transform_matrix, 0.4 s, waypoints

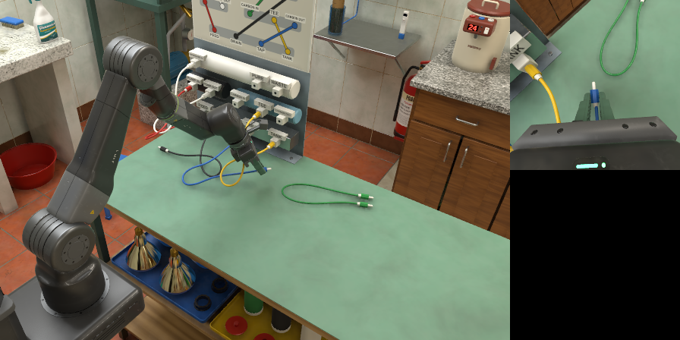R 686 -115 67, 38 -32 -87, -66 -75 0, 15. Base. Camera -306 -812 979, 65 47 -60, 60 -80 2
matrix: 0.654 -0.656 0.377 0.686 -0.570 -0.755 -0.325 -0.115 0.498 -0.003 -0.867 0.067; gripper: 0.015
base: 0.000 0.000 0.000

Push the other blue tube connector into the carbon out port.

matrix: 0.832 -0.319 0.454 0.648 -0.280 -0.948 -0.153 -0.106 0.479 0.000 -0.878 0.192; gripper: 0.000
